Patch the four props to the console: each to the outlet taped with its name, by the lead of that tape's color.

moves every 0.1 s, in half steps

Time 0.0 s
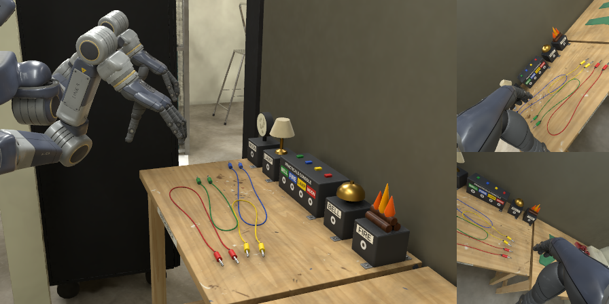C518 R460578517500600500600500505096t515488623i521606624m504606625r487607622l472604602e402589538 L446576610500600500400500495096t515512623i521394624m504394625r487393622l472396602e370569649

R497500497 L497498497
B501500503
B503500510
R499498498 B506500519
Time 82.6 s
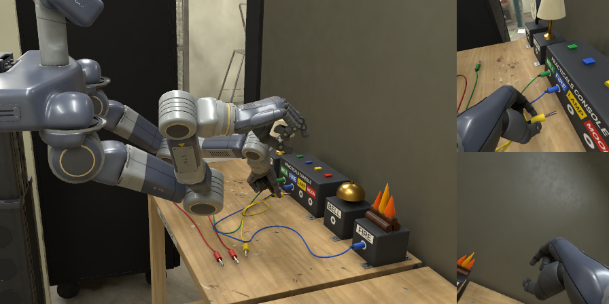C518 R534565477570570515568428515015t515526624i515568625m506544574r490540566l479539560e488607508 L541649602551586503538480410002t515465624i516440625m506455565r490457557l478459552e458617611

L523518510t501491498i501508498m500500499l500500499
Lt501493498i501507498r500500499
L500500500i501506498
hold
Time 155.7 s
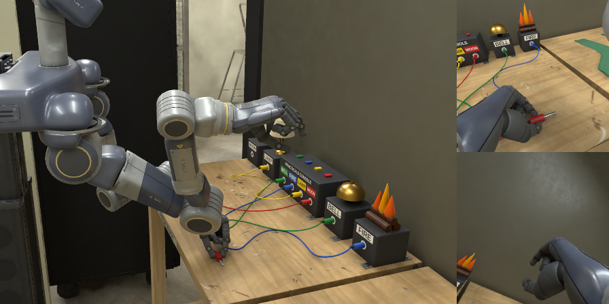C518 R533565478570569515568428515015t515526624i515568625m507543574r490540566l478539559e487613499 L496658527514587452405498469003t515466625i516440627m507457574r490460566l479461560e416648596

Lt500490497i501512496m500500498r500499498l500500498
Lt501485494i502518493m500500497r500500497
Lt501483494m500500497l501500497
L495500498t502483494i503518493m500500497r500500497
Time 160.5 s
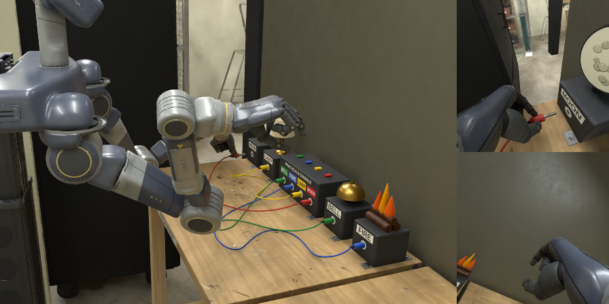C518 R533565478570569515568428515015t515526624i515568625m507543574r490540566l478539559e487613499 L507650695545587519539500408002t515465624i516441626m507455563r490457556l478458551e431633623

L507504497499506498500t501492498i501509498
Lm500500501r500501501l500501501
hold
hold
hold
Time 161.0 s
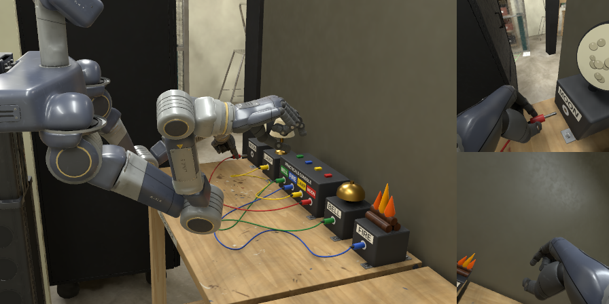C518 R533565478570569515568428515015t515526624i515568625m507543574r490540566l478539559e487613499 L508650694546587519538500407003t515466625i515441627m507455564r490458557l478459552e430633623

hold
L499496496
hold
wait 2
L508498503502502499500
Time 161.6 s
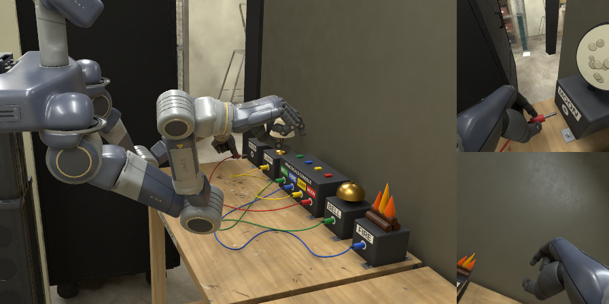C518 R533565478570569515568428515015t515526624i515568625m507543574r490540566l478539559e487613499 L508650694546587519538500407003t515466625i515441627m507455564r490458557l478459552e430633622

L518496508502506499500
L520496507
L515498505499502498500
L512498504
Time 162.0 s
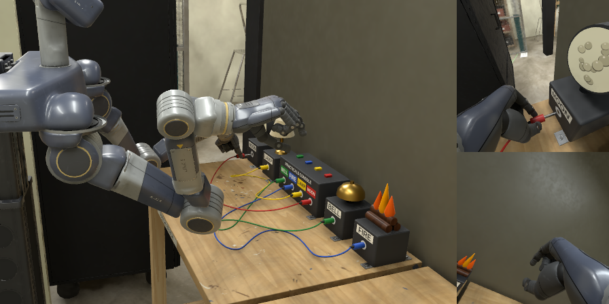C518 R533565478570569515568428515015t515526624i515568625m507543574r490540566l478539559e487613499 L512650696547587518535500406003t515466625i515441627m507455564r490458557l478459552e433631624

L512498504
L512498504
L512496502
hold
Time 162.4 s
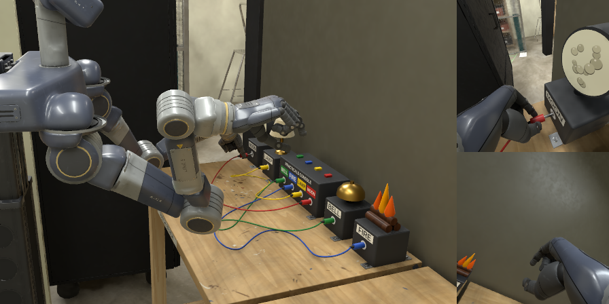C518 R533565478570569515568428515015t515526624i515568625m507543574r490540566l478539559e487613499 L515650697547587517535500406003t515466625i515441627m507455564r490458557l478459552e435629625

L500498500
Lt502489496i502510496
Lt501491497i501509497
Lt502489496i502510496
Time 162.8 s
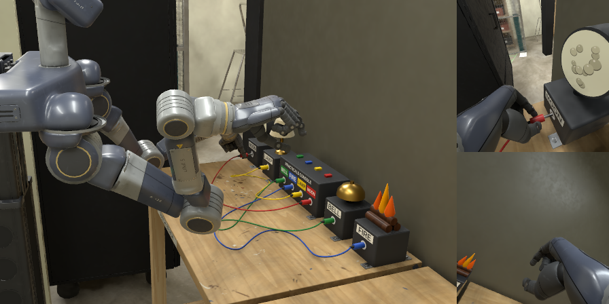C518 R533565478570569515568428515015t515526624i515568625m507543574r490540566l478539559e487613499 L515650697547587518535500406002t515465624i516441626m507455564r490458557l478459552e435629625

Lt502486496i502513496
L502498499i502514495m500500499r500500499l500499499
L504496499
L506496500t502485495i502516495
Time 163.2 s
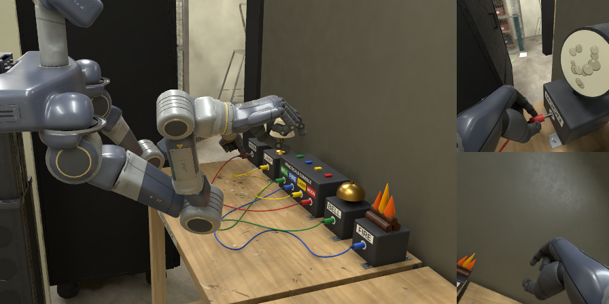C518 R533565478570569515568428515015t515526624i515568625m507543574r490540566l478539559e487613499 L516650697547587518535500406002t515465624i516441626m507455563r490457556l478458551e435629625

L509498501t503482493i503518493r499499499
L509496501t504480492i504521492
L511496500t505478491i505524490
Lt505476490i505526489
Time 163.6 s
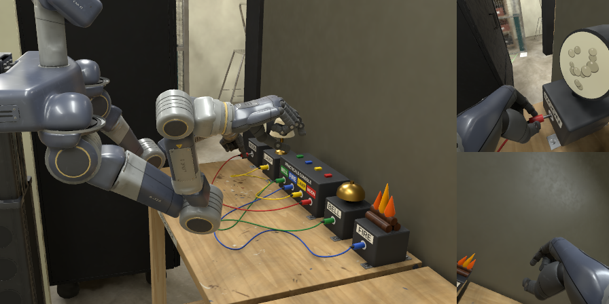C518 R533565478570569515568428515015t515526624i515568625m507543574r490540566l478539559e487613499 L516649698546587518536500407001t514464624i516441626m507455563r490457556l478458551e436628625

Lt506473488i506528487
L508498499
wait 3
L507496497
L507498497
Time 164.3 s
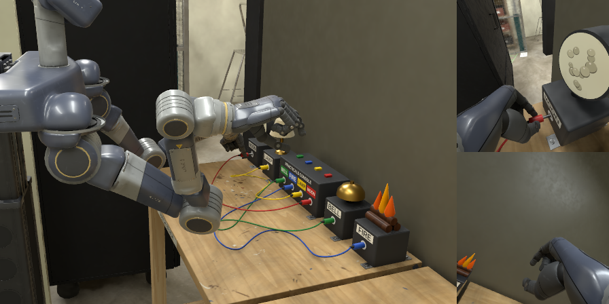C518 R533565478570569515568428515015t515526624i515568625m507543574r490540566l478539559e487613499 L516649698546587518536500407000t514463624i516441626m507455563r489457556l478458551e437628625

L507502497
L507500497
hold
hold
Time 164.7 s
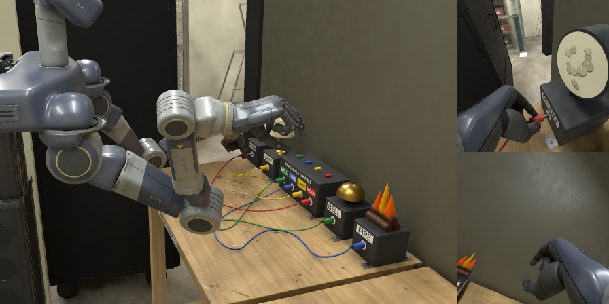C518 R533565478570569515568428515015t515526624i515568625m507543574r490540566l478539559e487613499 L517650698547587518535500407000t515464624i516441626m507455563r489457556l478458551e437628625

hold
hold
L501498497t503485495i503516494
Lt500499500i500502500
L499500496t500501500i500499500
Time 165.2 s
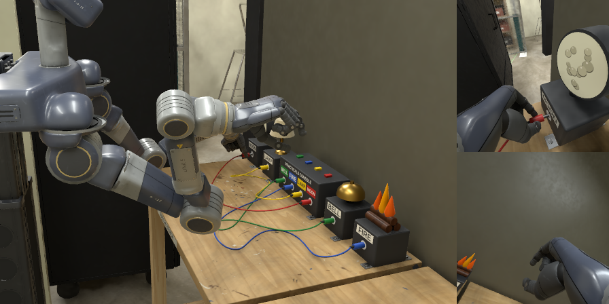C518 R533565478570569515568428515015t515526624i515568625m507543574r490540566l478539559e487613499 L517649697547587518535500406002t515465624i515440627m507455563r489457556l478458551e437628625

L497502497t500502500i500498500
L487502494t500503499i499497499
L477502492t500506500i499494499m500500502r500501502l500501501
L476502493m500502504r500502504l501502503
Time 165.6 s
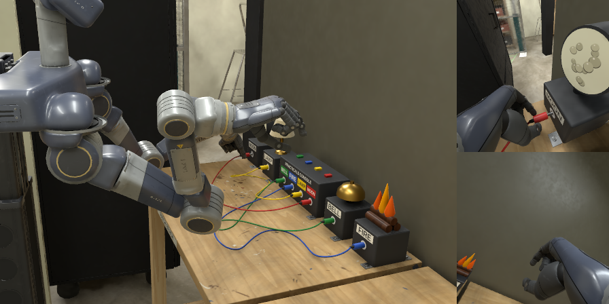C518 R533565478570569515568428515015t515526624i515568625m507543574r490540566l478539559e487613499 L514650696547587518535500406009t515469624i515435626m507455564r490457557l478459551e435630624

L478502494t500503500i500498499m499501507r501504505l501502506
L486500497m499500505r500502506l501501504
Li500502500m500500503r500500504
Lm500500502r500499503l500500502
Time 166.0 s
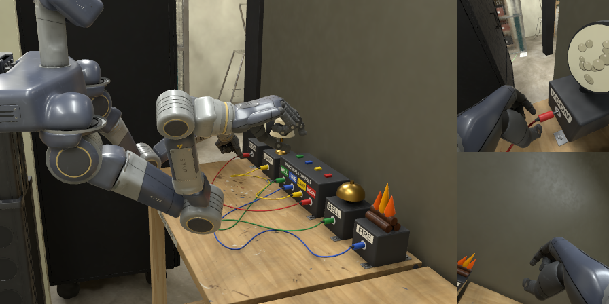C518 R533565478570569515568428515015t515526624i515568625m507543574r490540566l478539559e487613499 L512651696547587518535500406010t515471624i515434625m506456570r490460563l478460556e433632623

Lt500500501m500500502r500500502
Lt500498501i500504500m500500504r500500503l501501503
Lt500497501i501506500
Lt500495500i501506500
Lt500494500i501506500
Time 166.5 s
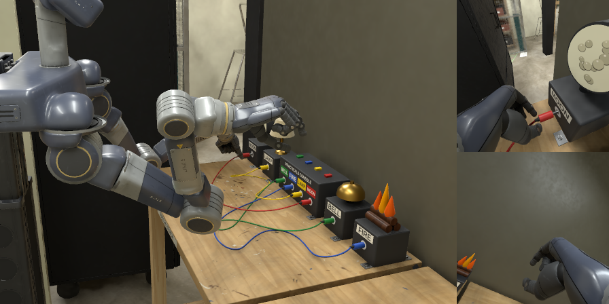C518 R533565478570569515568428515015t515526624i515568625m507543574r490540566l478539559e487613499 L512651696547587518535500406005t515468625i516440626m507457574r490460566l479461559e433632623

Lt500494500i500506500
Lt500495500i500506500
Lt500494500i501506500
Lt501495498i501505498
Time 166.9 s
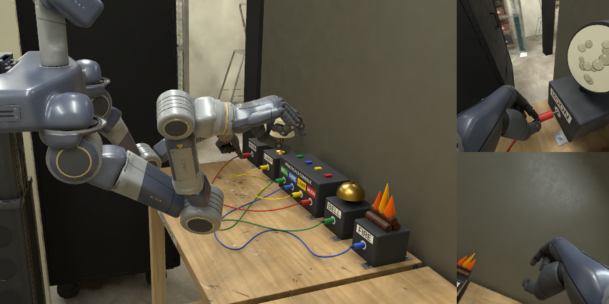C518 R533565478570569515568428515015t515526624i515568625m507543574r490540566l478539559e487613499 L512651696547587518535500406000t515463625i516445627m507456574r490460566l479461559e433632623

Lt501489496i502512496m500500498r500500498l500500499
Lt502483494i503516494m500500497r500500497l500500497
Li503516494m500500497l501500497
L506498498t501481494m500500497r500500497
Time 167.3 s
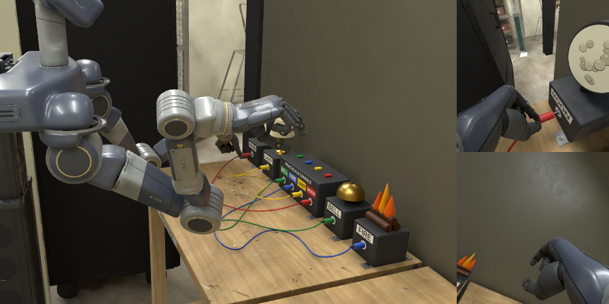C518 R533565478570569515568428515015t515526624i515568625m507543574r490540566l478539559e487613499 L512651696547587518535500406000t515464625i518448626m507456571r490460564l479461557e433632623

L513498499t501480493i501516493m500500497r500500497l501499498
L517496500m500500497l500500498
L523496499t501481494m500500497r500500497l500500498
L530496501i497517493m500500497l500500498
